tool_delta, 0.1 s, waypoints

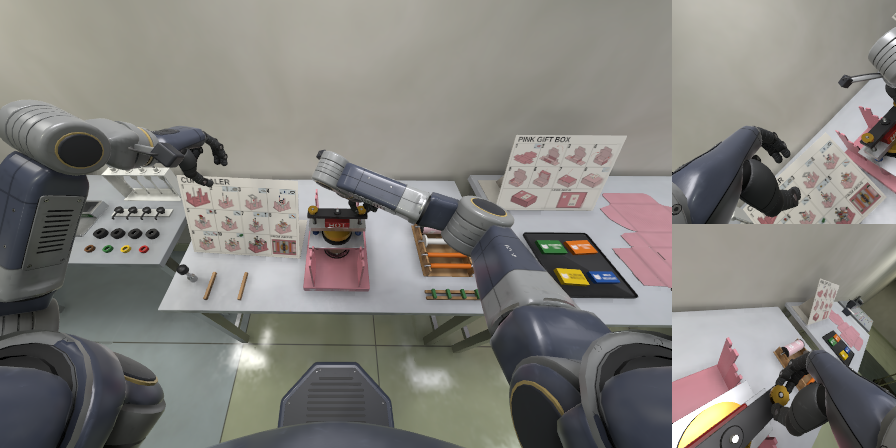R 79 516 458, -2 100 4, 89 0 46, 20, tips 15 29 124, 24 65 125, 6 64 124, -10 43 56, -22 41 51. L -269 317 394, 7 97 25, -25 26 -93, 42, tips 16 -18 124, 24 -75 125, 6 -76 125, -10 -40 66, -21 -39 60. Base. Head 0 52. Camera 1510, 0 79 61, 100 0 0

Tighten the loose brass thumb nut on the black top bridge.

R499502500500500493504t500497500i500502500m500502500r500500500l500500500 L500500500500500501501t500500500i500500500m500500500r500500500l500500500 B500501500 E499499
